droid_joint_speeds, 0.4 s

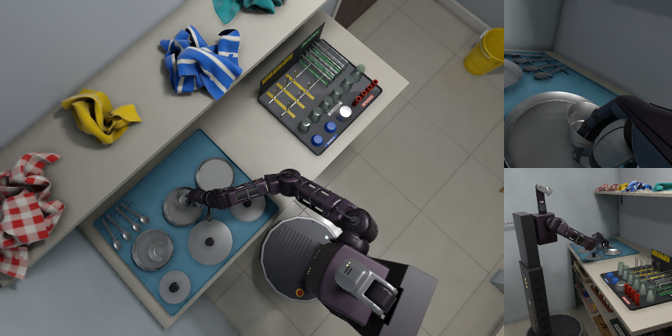R joints 51 15 -61 74 21 -49 67, 632 32 32, 17 37 -92, 99 -5 16, 11, tips 13 28 104, 20 50 106, 5 52 105, -8 34 56, -18 33 50. Torso joints 713. Base. Camera 356 14 1290, 10 -19 -98, -87 -48 0

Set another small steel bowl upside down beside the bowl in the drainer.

[0.00, 0.00, 0.00, 0.00, 0.00, 0.00, 0.00, 1.00, 0.000, 0.011, 0.000, 0.000, -0.012, 0.000, 0.000, -0.014, 0.000, 0.000, 0.000, 0.000, 0.000, 0.000, 0.000, 0.000, 0.000, 0.000, 0.000]
